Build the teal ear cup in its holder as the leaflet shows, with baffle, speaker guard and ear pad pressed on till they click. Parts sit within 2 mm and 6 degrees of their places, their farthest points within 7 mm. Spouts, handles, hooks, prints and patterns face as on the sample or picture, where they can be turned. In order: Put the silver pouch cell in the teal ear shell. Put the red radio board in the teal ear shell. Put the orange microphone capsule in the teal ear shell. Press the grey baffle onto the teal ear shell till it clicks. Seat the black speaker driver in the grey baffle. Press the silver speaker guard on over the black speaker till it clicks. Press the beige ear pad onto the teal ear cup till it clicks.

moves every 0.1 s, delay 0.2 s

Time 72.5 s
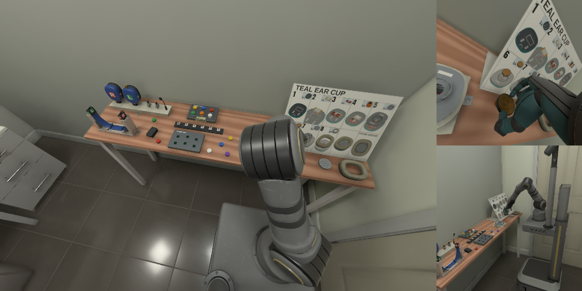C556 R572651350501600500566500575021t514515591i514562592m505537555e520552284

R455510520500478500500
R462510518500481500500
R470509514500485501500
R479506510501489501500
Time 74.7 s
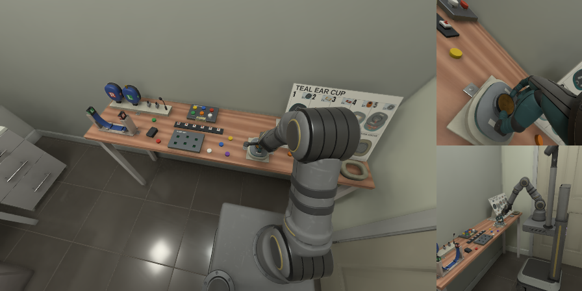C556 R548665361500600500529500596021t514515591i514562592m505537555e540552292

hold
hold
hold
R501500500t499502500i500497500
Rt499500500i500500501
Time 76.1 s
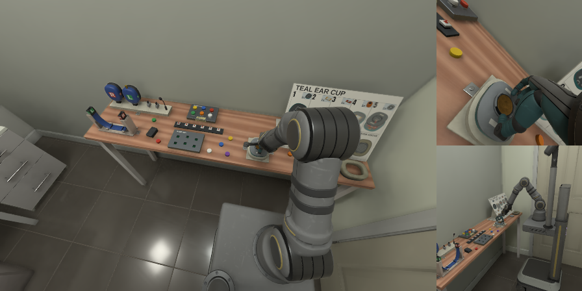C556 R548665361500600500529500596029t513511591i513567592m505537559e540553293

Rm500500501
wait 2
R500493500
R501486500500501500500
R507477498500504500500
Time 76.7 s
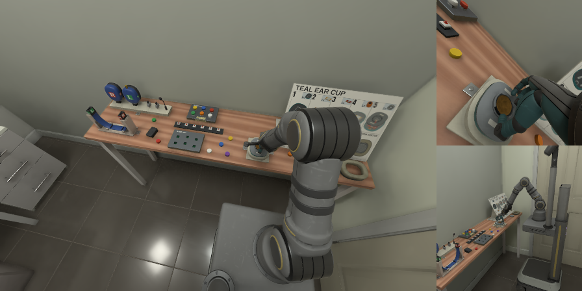C556 R548665361500600500529500596029t513511591i513567592m505537562e540552292

R514472496499508500500
R524472493499513501500
R532474492500517501500
R541479490501520500500
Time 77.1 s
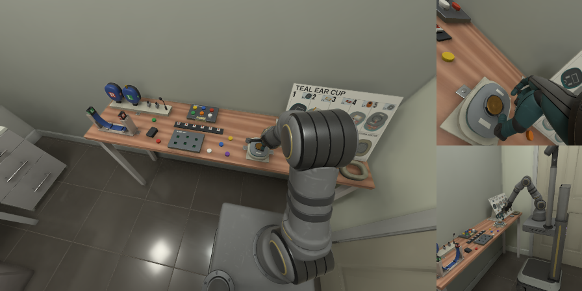C556 R551658360500600499535501594029t513511591i513567592m505537562e536550288

R549485489501522500500
R554492487501523499500
R557497486500524499500
R557499486500524499500e485519519
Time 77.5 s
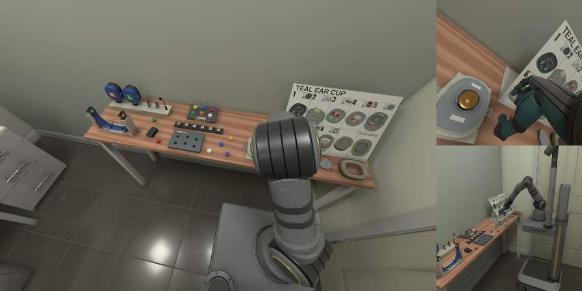C556 R564652357499600499554501584029t513511591i513567592m505537562e523551284

R557500486500524499500e487522523
R557500485500523500500e492523525
R557500485500523500500e496525527
R556500485500523500500e500527529
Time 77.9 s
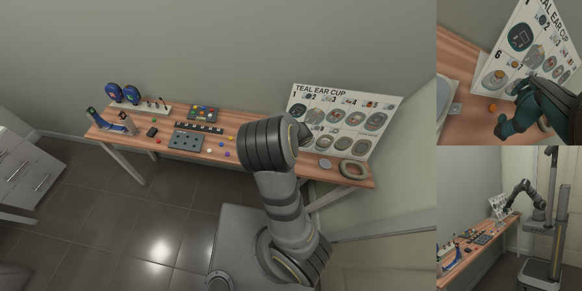C556 R582651352499600500575501567029t513511591i513567592m505537562e519556290

R556500485500524499500e504528530
R556501485500524499500e509530530
R555503485500523499500e514532530
R552507486500522500500
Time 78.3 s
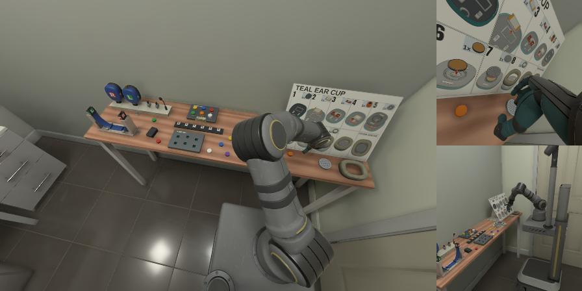C556 R600651347499600500589501545029t513511591i513567592m505537562e518564299

R548510487500520500500
R539511490500517500500
R530510492500513500500
R518507495500509500500
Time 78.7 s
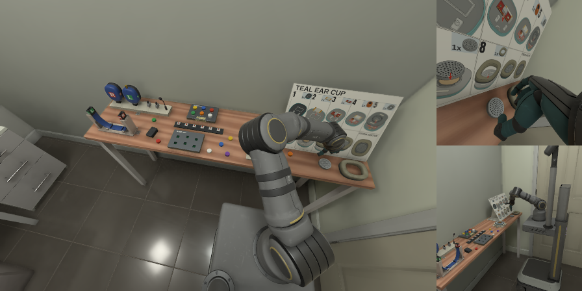C556 R617653343499600500598501521029t513511591i513567592m505537562e524574308

R510504497
hold
hold
hold
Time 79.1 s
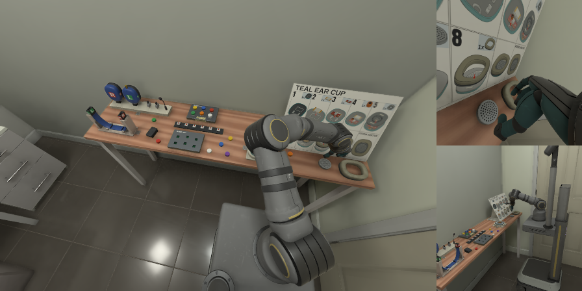C556 R623656341499600500599501512029t513511591i513567592m505537562e528580312

hold
Rt501499502i500502503m500500503
Rt501495508i501508509m499502515
Rt501487512i502516512m499515532
Rt499482510i504516510m500542539
Rt501484505i505510504m501547529
Rt500490501m501535513
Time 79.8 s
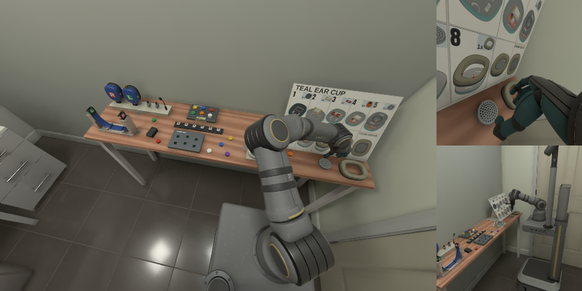C556 R623656341499600500599501512039t514506598i513576600m504538577e528580312

Rt499496500i504502500m501521502
Rm500510499
Rt499500500m500506499
Rt500501500i501500500m500500499
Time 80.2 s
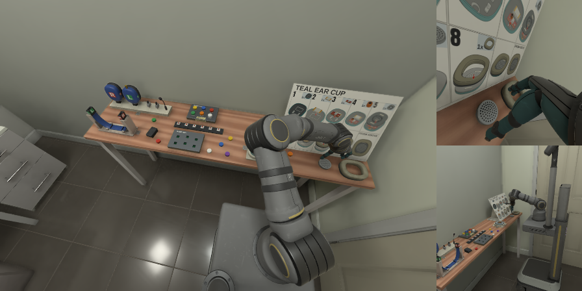C556 R623656341499600500599501512081t514490603i518584606m505584606e528580312

R500504500t500507501i500496500m500493500
R500509500500500499500t500511501i500496500m500489500
R500513500t500508501i500498500m500495500
R500516500t500505500i500501499m500495500
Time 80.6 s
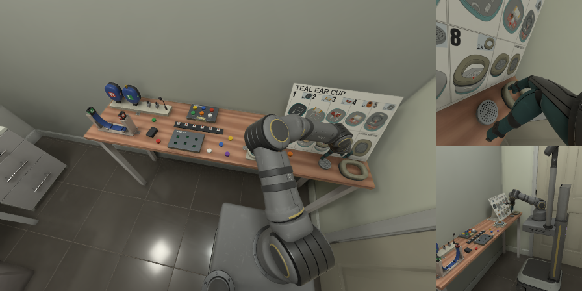C556 R623656341499600500599501512081t513491604i520585606m505587605e528580312

R500516500t500502500i500503498
R500517500500499500500t500502500i500506498m500499500
R500517500t500515501i500499500m500493500
R500517500t500501500i500504498m500499500
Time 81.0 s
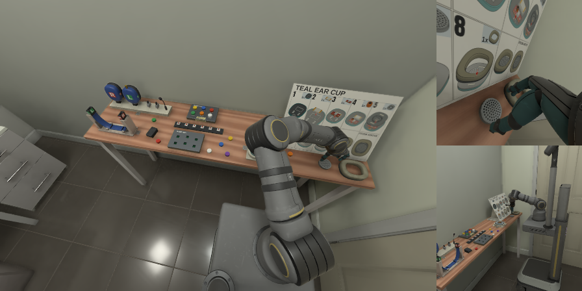C556 R623661341500600500599500512067t513500604i520579607m505579605e529582313

R500517501t500498500i501503498
R500517501i501505498
R500516500i501504498e502510504
R500514500i500504498e501508503
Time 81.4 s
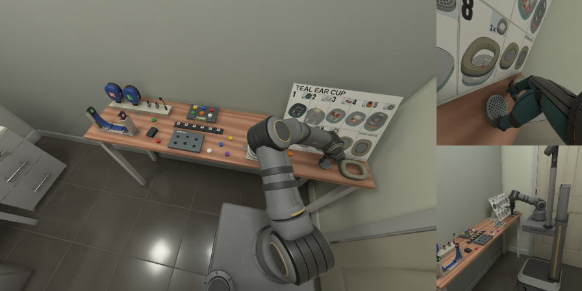C556 R623666341500600500599500512058t513507605i519578607m505576605e530583314

R500510500i500504498
Rt500509500i500503499m500495500
Rt501524499i500496501m500488499
Rt502537494i499488501m500482497
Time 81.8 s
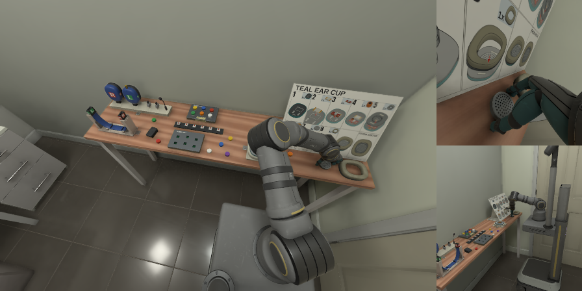C556 R623671341500600500599500512065t513501605i520579607m505578605e531586315

Rt500492499i500503498m500505500
Rt499485499i501503496m500506500
Rt499482499i501504496m500507500
Rt500490499i501501498m500503500
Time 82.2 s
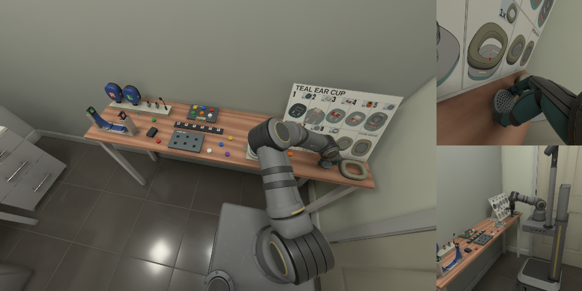C556 R623672341500600500599500512048t513514605i519576608m505574605e532586315

Rt500504500i500497500m500495500
Rt500506500i500491501m500495500
Rt500506500i500491501m500495500
Rt500505500i500493501m500495500
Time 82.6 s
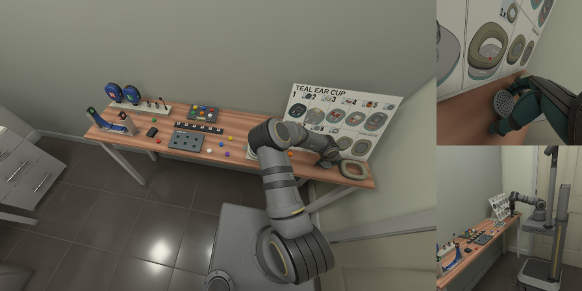C556 R622672341500600500599500512068t513498604i520579604m505579605e531586315

Rt500505500i500494500m500495500
Rt500505500i500495500m500495500
Rt500500501i499500500m500495500
Rm500495500
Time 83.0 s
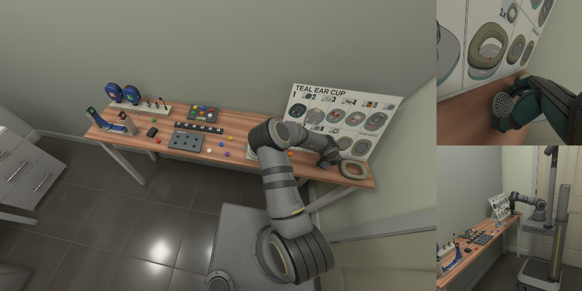C556 R622672341500600500599500512052t513506604i520569605m505571605e531586315

Rm500495500
Rt500505500i500498500m501500500
Rt501510500i500496500m500499500
Rt501511499i500495500m500499499
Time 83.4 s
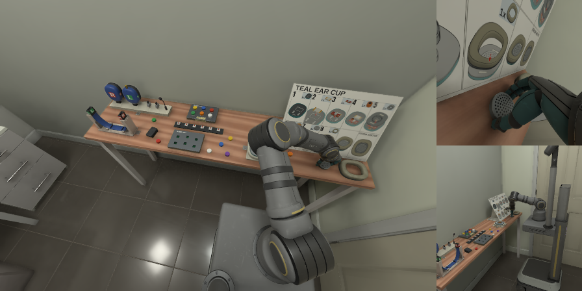C556 R623672341500600500599500512051t512504605i519569605m505567605e531586315

R501497500m500497499
R501491500t500508499
R497482501500499500500
R489471503500495500500t500507500
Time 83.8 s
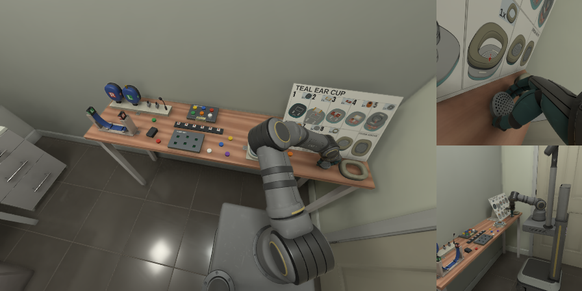C556 R623671341500600500599500512048t513508605i520569606m505568605e531586315

R477462506500490500500
R463457509500484500500
R451459512500480500500e468461468
R441468515499478500500e466464464
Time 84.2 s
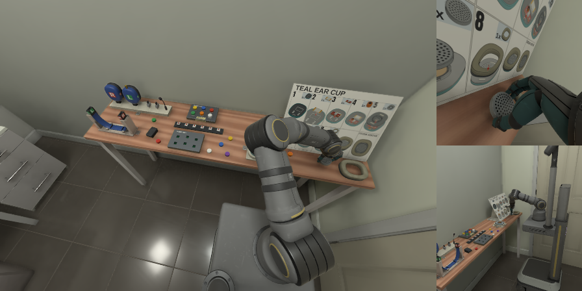C556 R618662342500600500598500519048t513507605i520568606m505568605e528581313

R435479517499477500500e468471464
R431489518499477501500e471475464
R429495518500477501500e475480466
R428499518500477501500
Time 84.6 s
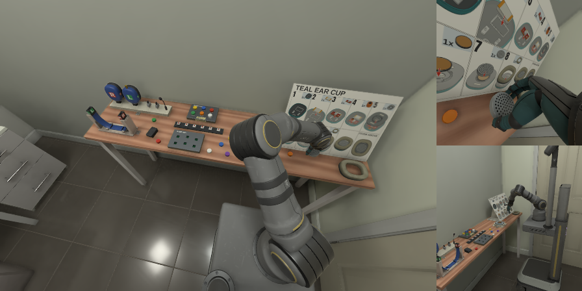C556 R602652347501600500592499539048t513507605i520568606m505568605e518568302

R428500519500477501500
R428500519500477500500
R430500518500478500500
R433500518500479500500
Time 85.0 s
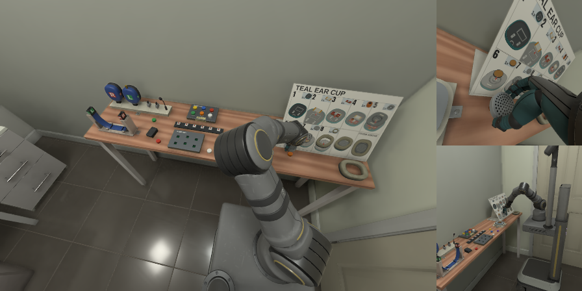C556 R576651354500600500577500564048t513507605i520568606m505568605e510562291

R440501516500481501500e489498483
R452503513500484501500
R466503509500489501500
R481502505
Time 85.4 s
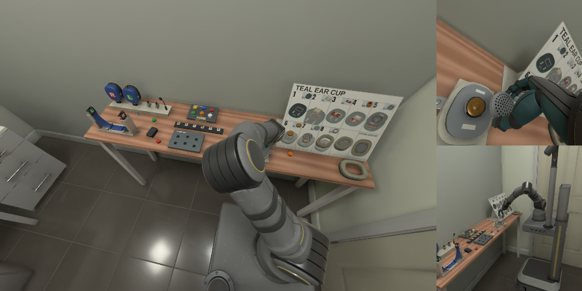C556 R554651359501600500560500580048t513507605i520568606m505568605e505561283

hold
hold
hold
hold
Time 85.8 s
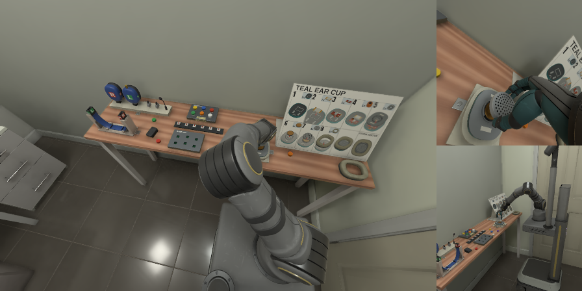C556 R549655363500600500553500585048t513507605i520568606m505568605e506564283

hold
hold
hold
R502500501
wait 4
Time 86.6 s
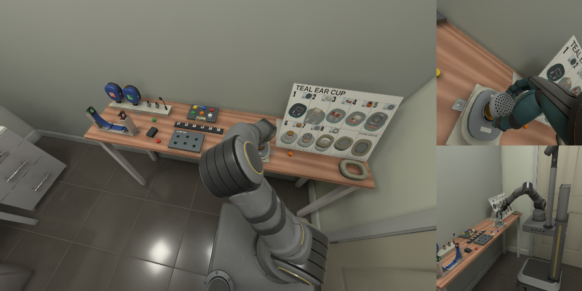C556 R548652361500600500554500584048t513507605i520568606m505568605e504560282

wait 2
R502507500500501500500
R503515500500503500500
R503523500
R503526500500503500500
R502522500
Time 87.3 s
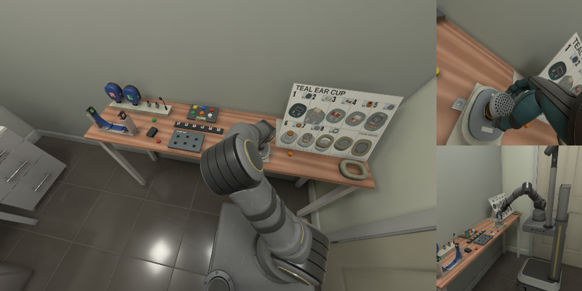C556 R548655361500600500555500583048t513507605i520568606m505568605e504561283

R501517500
R500512500
R500509500
R501506500
